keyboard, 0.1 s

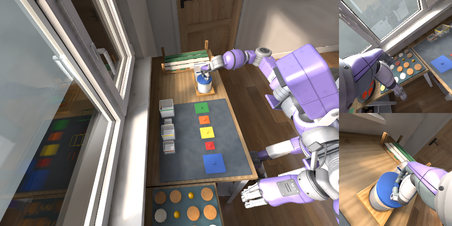R 150 799 941, -3 100 2, -39 -3 92, 4, tips 17 33 106, 18 60 107, 6 45 62, -10 43 56. L 214 577 119, 0 100 0, 100 0 5, 96, tips 15 12 123, 21 -106 124, 4 -106 125, -13 -107 122. Base. Camera 915, -11 77 63, 99 13 0

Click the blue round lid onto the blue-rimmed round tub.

R> r3 x4
